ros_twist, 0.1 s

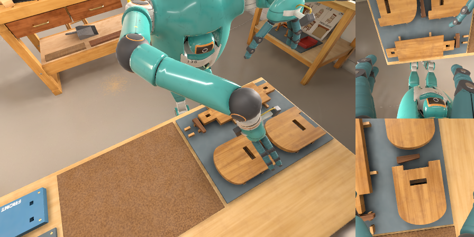R 610 0 914, -3 39 -92, 100 8 0, 126, tips 0 -101 126, 12 102 129, -12 102 129. L 426 110 1095, 0 0 -100, 0 -100 0, 126, tips 0 75 145, 12 -74 147, -12 -74 147. Base. Camera 825 -279 1445, -57 11 -81, 29 95 -8

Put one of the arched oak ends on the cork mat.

right_twist: {linear: {x: 0.022, y: -0.077, z: -0.034}, angular: {x: -0.45, y: -0.06, z: 0.18}}
right_gripper: {position: 0.126}
right_thumb: {thumb_x: 0.000, thumb_y: 0.000, thumb_z: 0.000}
right_index: {index_x: 0.000, index_y: 0.000, index_z: 0.000}
right_middle: {middle_x: 0.000, middle_y: 0.000, middle_z: 0.000}
left_twist: {linear: {x: 0.000, y: 0.000, z: 0.000}, angular: {x: 0.00, y: 0.00, z: 0.00}}
left_gripper: {position: 0.126}
left_thumb: {thumb_x: 0.000, thumb_y: 0.000, thumb_z: 0.000}
left_index: {index_x: 0.000, index_y: 0.000, index_z: 0.000}
left_middle: {middle_x: 0.000, middle_y: 0.000, middle_z: 0.000}
cmd_vel: {linear: {x: 0.000, y: 0.000}, angular: {z: 0.00}}
